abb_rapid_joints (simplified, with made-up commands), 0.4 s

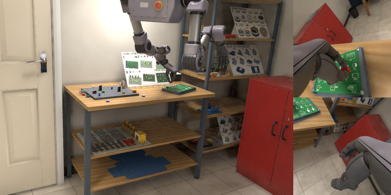R joints -15 3 140 0 -100 0, 313 -288 283, -21 -5 -98, 98 0 -21, 60, tips 15 9 125, 24 84 126, 5 84 125, -14 85 122, -36 84 110. L joints 19 -6 68 31 -75 -81, 507 112 89, 5 -1 -100, -24 97 -2, 0, tips 16 -36 124, 21 -54 125, 5 -45 63, -12 -43 56, -28 -40 51. Torso joints 659. Base. Camera -1494 -800 564, 84 47 -27, 50 -86 6
T_ROB_R: MoveAbsJ [-15.0,2.9,139.9,-0.3,-100.0,0.0], v10, fine, tool0;
T_ROB_R: g_MoveTo 60.0;
T_ROB_R: Set_thumb [15.3,9.2,124.6];
T_ROB_R: Set_index [23.9,84.2,125.7];
T_ROB_R: Set_middle [5.0,84.2,125.3];
T_ROB_R: Set_ring [-14.2,84.8,121.7];
T_ROB_R: Set_little [-35.9,84.4,109.5];
T_ROB_L: MoveAbsJ [19.1,-6.4,67.6,31.0,-75.3,-80.7], v10, fine, tool0;
T_ROB_L: g_MoveTo 0.0;
T_ROB_L: Set_thumb [16.0,-36.1,123.8];
T_ROB_L: Set_index [21.1,-54.4,125.5];
T_ROB_L: Set_middle [5.0,-44.7,63.0];
T_ROB_L: Set_ring [-11.8,-43.0,55.9];
T_ROB_L: Set_little [-27.7,-39.9,51.1];
Set_torso [658.5];
Set_base [0.0,0.0,0.0];

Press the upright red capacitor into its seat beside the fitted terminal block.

T_ROB_R: MoveAbsJ [-15.0,2.7,140.0,-0.4,-100.0,-0.1], v10, fine, tool0;
T_ROB_R: g_MoveTo 60.2;
T_ROB_R: Set_thumb [15.4,8.8,124.5];
T_ROB_R: Set_index [24.0,84.4,125.7];
T_ROB_R: Set_middle [5.0,83.7,125.3];
T_ROB_R: Set_ring [-14.6,85.5,121.7];
T_ROB_R: Set_little [-35.8,84.3,109.7];
T_ROB_L: MoveAbsJ [23.9,-5.0,56.2,35.2,-74.0,-87.8], v150, fine, tool0;
T_ROB_L: Set_thumb [21.1,-54.5,116.6];
T_ROB_L: Set_index [19.1,-35.3,116.5];
T_ROB_L: Set_ring [-11.6,-42.2,55.5];
T_ROB_L: Set_little [-27.5,-39.9,51.1];
Set_base [-0.1,0.1,0.0];
